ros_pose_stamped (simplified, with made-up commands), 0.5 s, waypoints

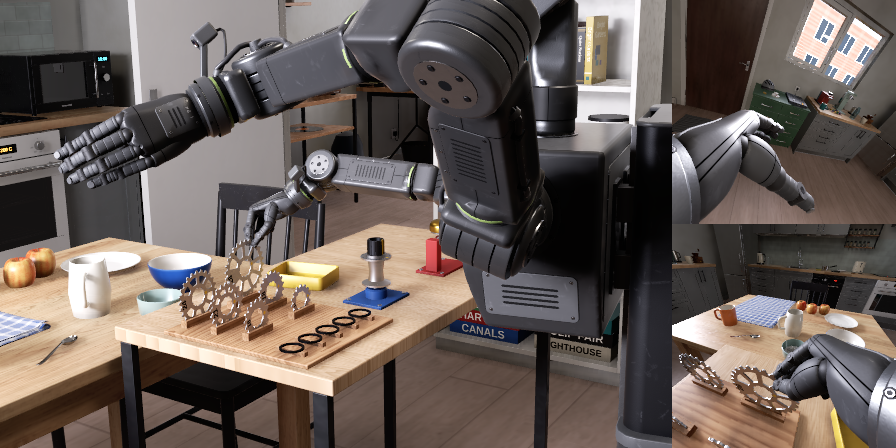R 701 -350 118, 12 59 -80, 99 -17 2, 0, tips 12 35 104, 19 43 106, 5 44 104, -8 34 48, -18 34 44. L 450 406 424, 89 4 -45, 4 -100 0, 81, tips 13 10 103, 18 -89 104, 3 -89 105, -11 -90 102, -24 -88 86. Base. Camera -186 1182 567, 41 -88 -23, -91 -41 -3
right_pose: {position: {x: 0.7013, y: -0.3499, z: 0.1177}, orientation: {x: -0.724, y: -0.614, z: -0.246, w: 0.196}}
right_gripper: {position: 0.0000}
right_thumb: {thumb_x: 0.0123, thumb_y: 0.0350, thumb_z: 0.1039}
right_index: {index_x: 0.0192, index_y: 0.0435, index_z: 0.1056}
right_middle: {middle_x: 0.0049, middle_y: 0.0436, middle_z: 0.1043}
right_ring: {ring_x: -0.0081, ring_y: 0.0335, ring_z: 0.0484}
right_little: {little_x: -0.0181, little_y: 0.0337, little_z: 0.0438}
left_pose: {position: {x: 0.4503, y: 0.4056, z: 0.4242}, orientation: {x: -0.850, y: -0.018, z: -0.526, w: 0.012}}
left_gripper: {position: 0.0806}
left_thumb: {thumb_x: 0.0126, thumb_y: 0.0103, thumb_z: 0.1033}
left_index: {index_x: 0.0178, index_y: -0.0890, index_z: 0.1043}
left_middle: {middle_x: 0.0033, middle_y: -0.0895, middle_z: 0.1053}
left_ring: {ring_x: -0.0106, ring_y: -0.0901, ring_z: 0.1021}
left_little: {little_x: -0.0237, little_y: -0.0879, little_z: 0.0858}
base: {forward: 0.0000, left: 0.0000, turn_left: 0.000}

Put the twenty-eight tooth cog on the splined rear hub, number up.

right_pose: {position: {x: 0.6711, y: -0.3649, z: 0.1805}, orientation: {x: -0.770, y: -0.520, z: -0.265, w: 0.257}}
right_thumb: {thumb_x: 0.0166, thumb_y: 0.0633, thumb_z: 0.0873}
right_index: {index_x: 0.0160, index_y: 0.0277, index_z: 0.0975}
right_middle: {middle_x: 0.0035, middle_y: 0.0300, middle_z: 0.0965}
right_ring: {ring_x: -0.0082, ring_y: 0.0340, ring_z: 0.0476}
right_little: {little_x: -0.0182, little_y: 0.0351, little_z: 0.0431}
left_pose: {position: {x: 0.4499, y: 0.4058, z: 0.4243}, orientation: {x: -0.850, y: -0.018, z: -0.527, w: 0.012}}
base: {forward: -0.0001, left: -0.0001, turn_left: 0.000}
